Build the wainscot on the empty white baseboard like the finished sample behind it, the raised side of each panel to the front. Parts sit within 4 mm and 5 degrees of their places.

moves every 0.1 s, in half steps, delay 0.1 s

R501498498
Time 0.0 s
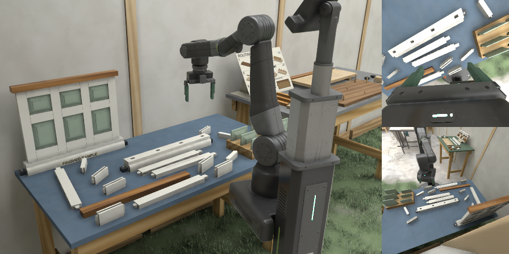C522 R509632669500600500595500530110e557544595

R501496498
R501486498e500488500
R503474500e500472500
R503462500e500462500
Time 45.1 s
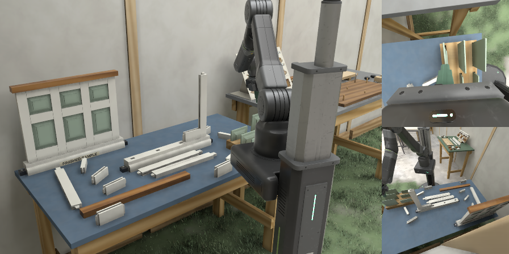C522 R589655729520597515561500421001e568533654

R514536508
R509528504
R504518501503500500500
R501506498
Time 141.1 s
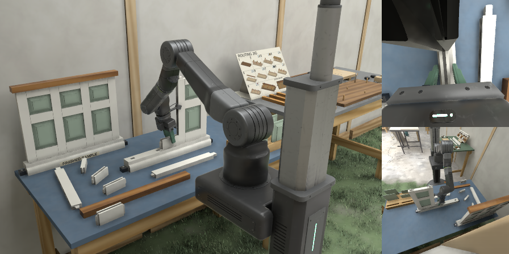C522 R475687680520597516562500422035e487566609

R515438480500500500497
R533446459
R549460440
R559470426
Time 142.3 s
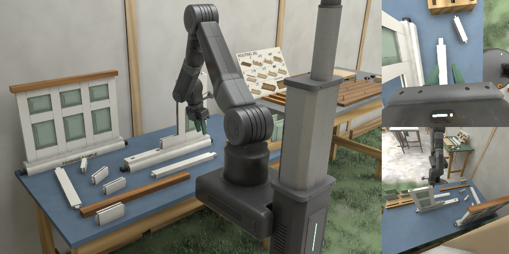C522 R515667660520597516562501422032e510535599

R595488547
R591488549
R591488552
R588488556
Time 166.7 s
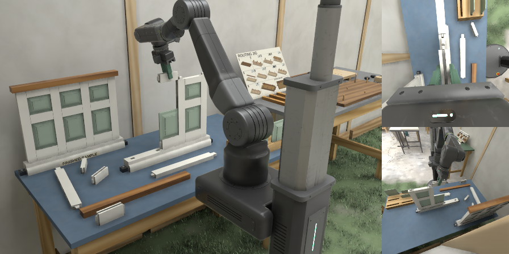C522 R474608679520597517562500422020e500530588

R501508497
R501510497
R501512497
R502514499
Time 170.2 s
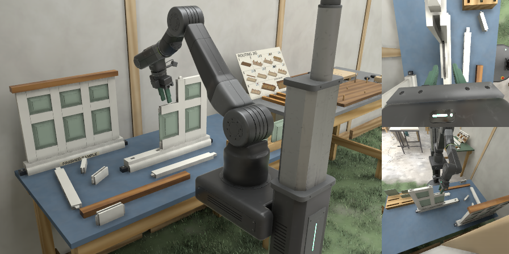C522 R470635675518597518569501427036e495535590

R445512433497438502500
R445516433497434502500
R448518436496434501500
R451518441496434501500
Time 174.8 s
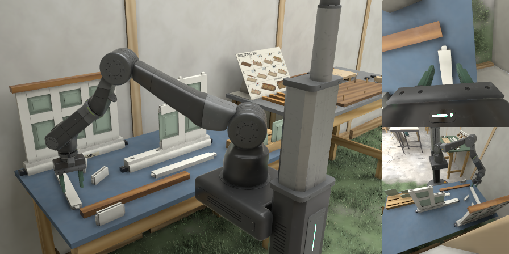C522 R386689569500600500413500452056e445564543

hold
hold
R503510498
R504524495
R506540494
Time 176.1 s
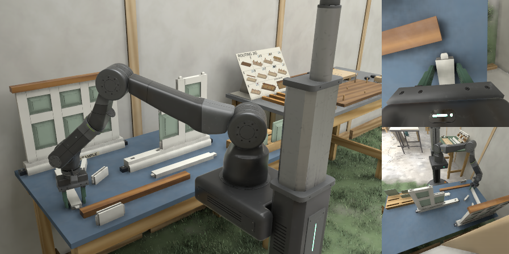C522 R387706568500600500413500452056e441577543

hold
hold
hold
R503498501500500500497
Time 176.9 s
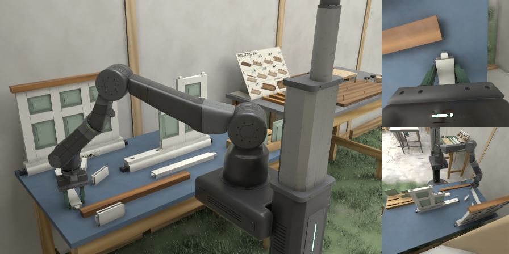C522 R387706568500600500413500452047e441577543

hold
R503496501500500500497
R503498501
R503498501500500500497
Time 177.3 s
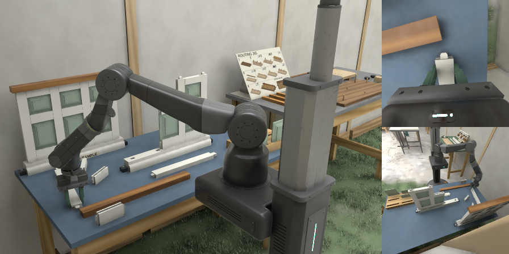C522 R387706569500600500413500452041e441577543

hold
R502496499
R502486499
R502472499
R503458501
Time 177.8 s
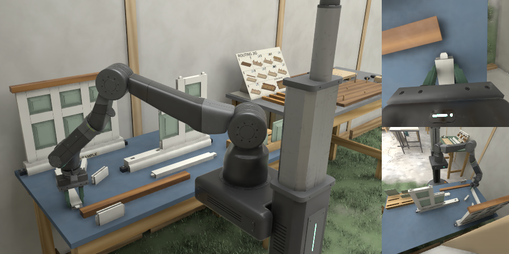C522 R387705568500600500413500451040e441576543

R501444502
R501430502
R499416503
R499406506
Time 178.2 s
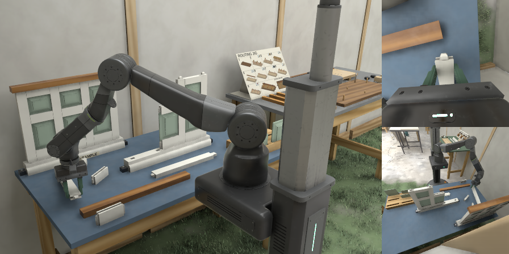C522 R387694569500600500413500451040e444567543

R499400506
R499396506
R497396507
R497396509
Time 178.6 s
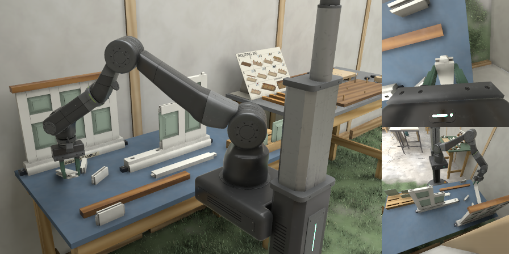C522 R386673570500600500412500452040e451553542

R496398512
R495400513
R495404513
R496418512
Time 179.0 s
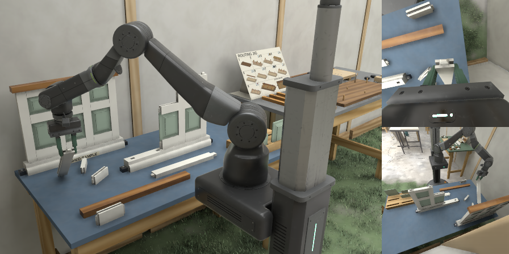C522 R385651572500600500413500452040e458543542

R497434509
R497454507
R499468506
hold
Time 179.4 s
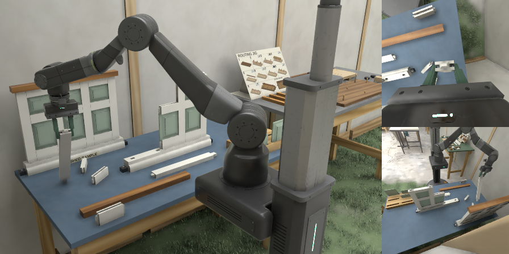C522 R383636575500600500413500451040e461539542

R503494501
hold
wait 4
R504500499
hold
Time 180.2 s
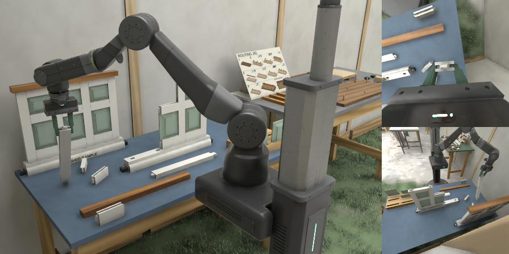C522 R383634575500600500413500451040e462538542

hold
hold
R502498499500500500490
R503498501500500500490
R503498501500500500490
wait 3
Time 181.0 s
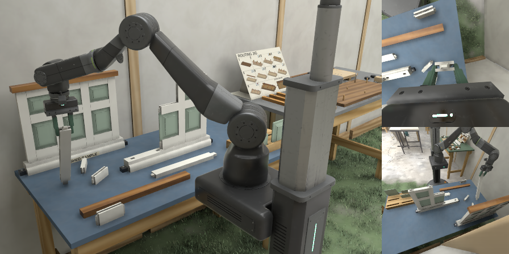C522 R383634575500600500413500451040e462538542

hold
hold
hold
R504482502
R509464506500502500500
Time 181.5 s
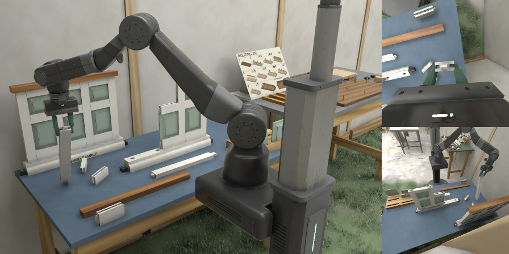C522 R383634575500600500413500451040e462538542

R522442519498514501500
R538430532497530499500
R553422546493546497500
R562422557491558497500
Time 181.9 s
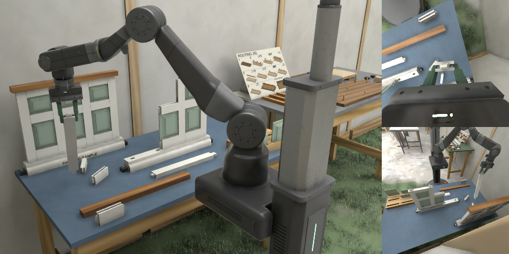C522 R389622580501600498406500466040e467533544

R563428561490564499500
R562436560489566502500
R560440556489566502500
R557444553489566502500
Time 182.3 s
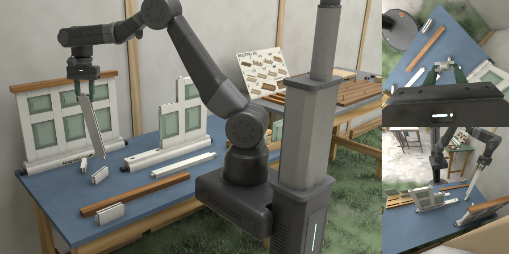C522 R402607593498599489401499515040e478525551

R555448552491566504500
R555450552492566506500
R553452554493566507500
R551454555493566507500
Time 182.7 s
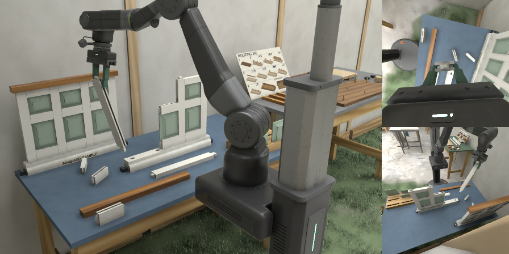C522 R414596605487598484421500562040e490518556

R551454555494566509500
R551454555494566509500
R552454556497566509500
R551456557498566511500
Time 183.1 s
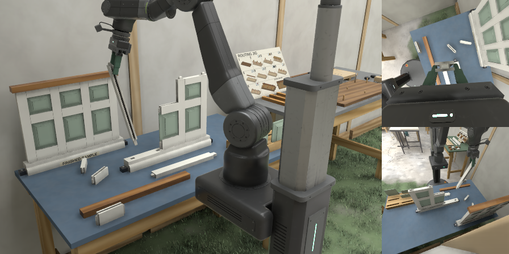C522 R425586618474596489462500592040e501512557

R554456558498566511500
R554454562501566512500
R556454566502568511500
R560452568502568511500
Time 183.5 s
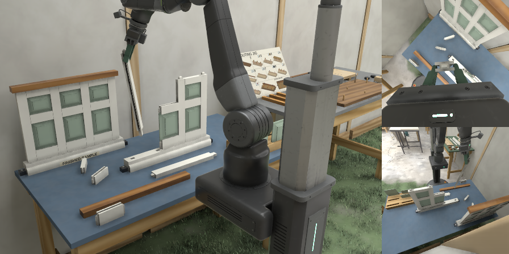C522 R436577631463593505512499599040e512508555

R563452576505566511500
R566450581507564510500
R565454582506560508500
R561460580504554507500
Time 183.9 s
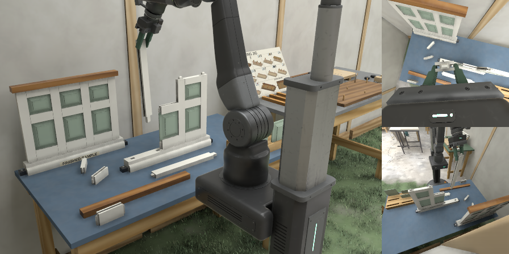C522 R450566649464589527558500581040e519505554

R547474570505540504500
R532484558505526504500
R514496542
R504506524
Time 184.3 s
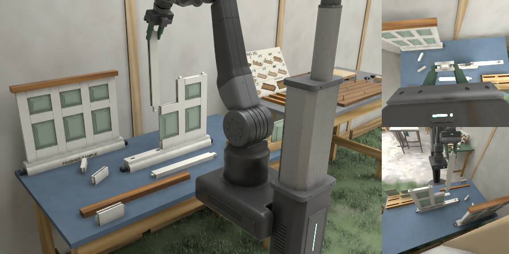C522 R459562664469587538578500563040e519507558

R498504508
hold
R501498497500502500500
hold
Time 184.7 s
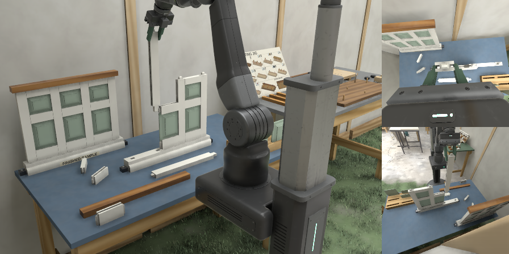C522 R459563666469587538578500563040e518508560

R501498497500500500500
hold
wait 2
R499496496
hold
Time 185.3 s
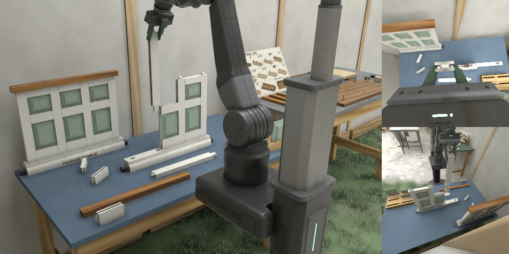C522 R459563666470587538578500562040e518508560

hold
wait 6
R503500501
R503504505
R502510503
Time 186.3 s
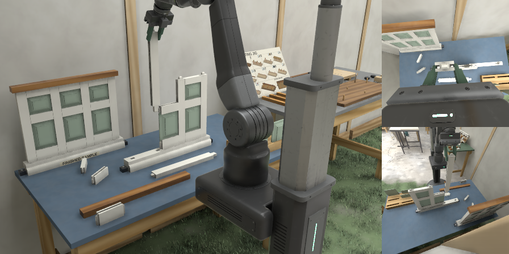C522 R459563666470587538578500562040e518508560

R500516500
R501516497
R502512499
R503510498
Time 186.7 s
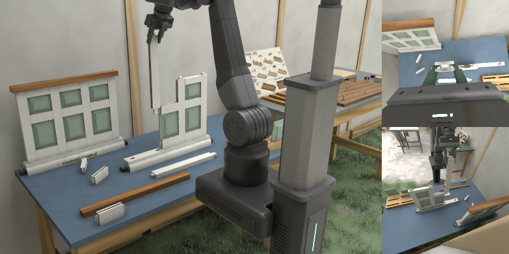C522 R459567667470587538578500562040e517508561

R502512496
R501514497
R501516497
R502520499
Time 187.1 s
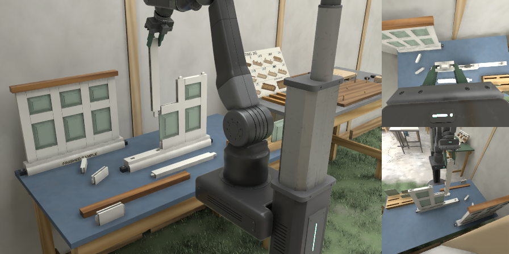C522 R459570667469587538578500562040e517508561

R502526499
R502538499
R501552497
R501570497
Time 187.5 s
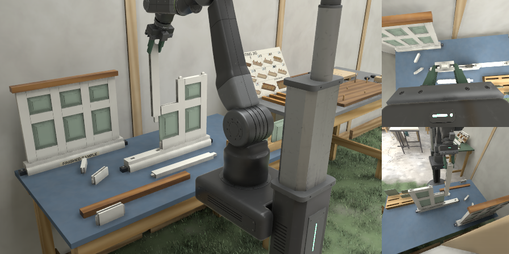C522 R459578667469587538578500562040e517509562

R501584497
R502586499
R502582499
R502570499
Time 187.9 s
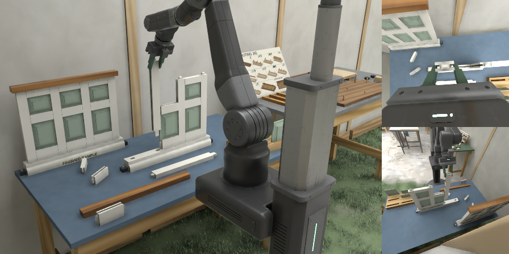C522 R459596667469587538578500562040e514511566

R501554497
R502538496
R502526496
R504518499
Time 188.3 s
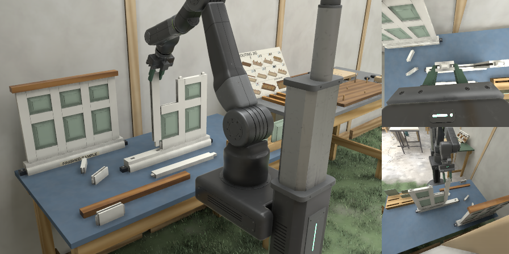C522 R459608667469587538578500562040e511513570

R507516503
R507514500
R505510497
R502510496
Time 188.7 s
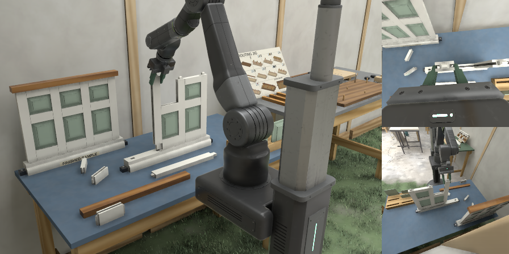C522 R459612667469587538578500562040e511514571

R501514497
R501518497
R502522499
R502522499
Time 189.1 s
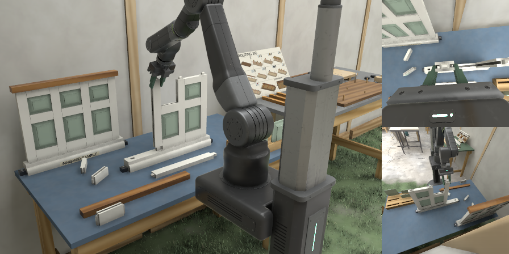C522 R459615667469587538578500562040e510515572

R502520499
R501514497
R501510497
hold
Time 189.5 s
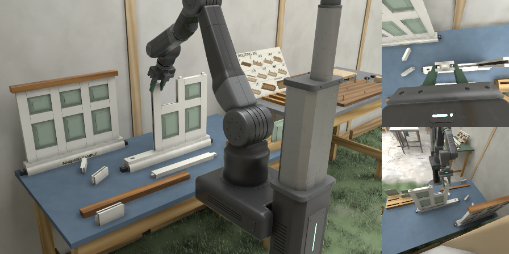C522 R459620667470587538578500562040e508517574

hold
R502502499500500500515
hold
hold
hold
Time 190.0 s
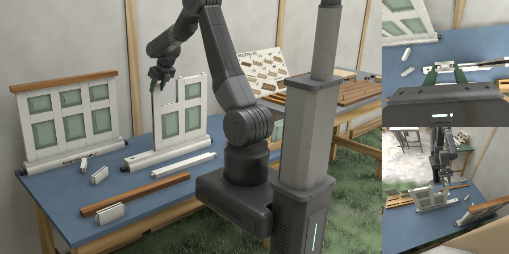C522 R459620667469587538578500562042e508517574

hold
hold
R502494496
R504482495
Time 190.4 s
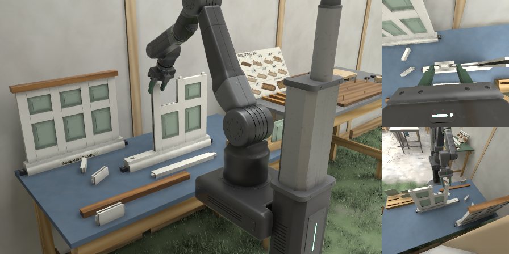C522 R460620667469587538578500562055e508517575

R506466491
R511448488
R519440485
R538456491500504500500
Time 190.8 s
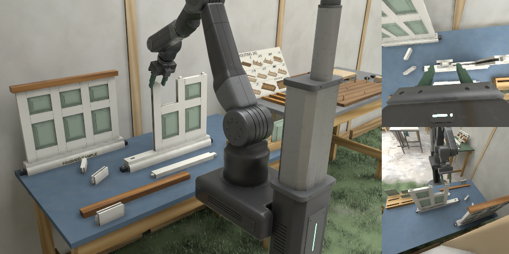C522 R461612666469587538578500562055e511514571

R559482499499510498477
R583508505496518498500
R602528508495526496500
R614542512492534496500
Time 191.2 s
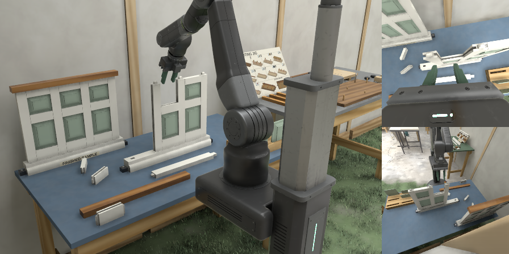C522 R476610666474588540584500554032e517511568

R620552513492540496500
R621558515492544496500
R618560514491548497500
R617562513491550497500
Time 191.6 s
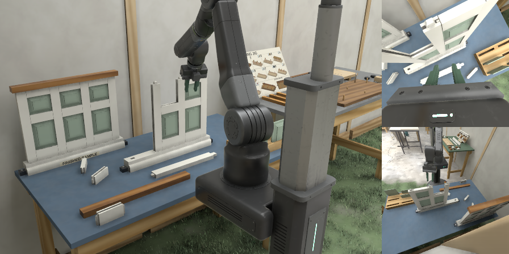C522 R502622669489591539597500526032e522512573

R615562514491552497500
R614564512490552499500
R614566512489552502500
R614566512489552502500
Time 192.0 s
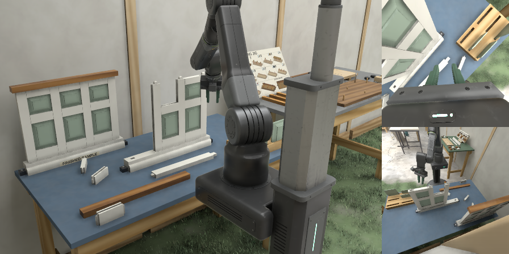C522 R528637673504594533599501486032e526518584

R612566512489552502500
R609564511489550502500
R609566511492546503500
R609568511493544504500
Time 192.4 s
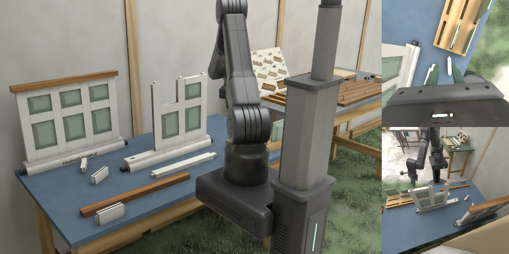C522 R552652676512597521586500450032e534527598

R606566511493542504500
R594562511495534503500
R580558508497528502500
R562548506498520501500
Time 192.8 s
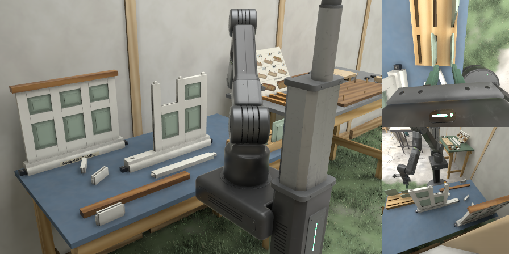C522 R575667679514598513568500427032e546540610

R547538505499512503500
R530526502
R517518500
R506508501
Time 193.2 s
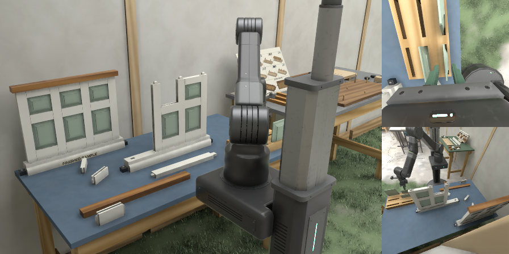C522 R584675680513599511562500422032e553548616

hold
hold
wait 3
R498498497
hold
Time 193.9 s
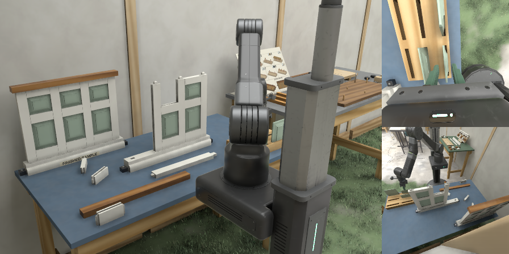C522 R584676680513599511562500422032e554549617

R499498498
hold
hold
R499512498
R501526497
